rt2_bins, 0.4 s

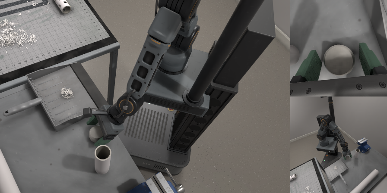R 266 420 29, 48 35 -80, 59 -81 0, 75. Camera 152 778 906, -2 -53 -84, -97 -21 15

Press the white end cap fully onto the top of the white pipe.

0 129 129 124 128 128 128 161
